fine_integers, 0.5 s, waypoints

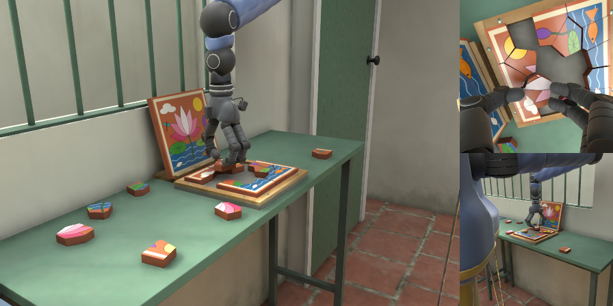R 691 -326 858, 0 1 -100, -53 85 1, 40, tips 0 -31 159, 15 32 160, -15 31 160. Base. Camera 753 712 1189, -7 -96 -28, -100 8 -2
69143,-32587,85817,-8608,30212,93,4042,0,-3145,15926,1517,3161,16018,-1517,3132,16030,0,0,0

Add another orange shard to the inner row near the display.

69282,-32559,85724,-8586,30148,130,2558,0,-2226,15523,1517,2499,15718,-1517,2465,15747,8,2,7
